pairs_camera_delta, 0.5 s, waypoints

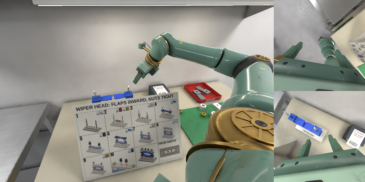R 13 -63 618, -42 53 74, 58 -47 67, 59. L -484 174 41, 0 81 58, 66 -44 61, 110. Base. Head -49 35. Camera 567, 0 -81 -58

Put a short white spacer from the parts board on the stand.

R: position x=+171 y=+8 z=+27 rotation rx=-0.2 ry=+29.8 rz=+20.7 grip=-3 | L: position x=+0 y=+0 z=+0 rotation rx=+0.0 ry=+0.0 rz=+0.1 | base forward=+0 left=+0 turn_left=+0.0 | head pan=+0.1 tilt=+0.1
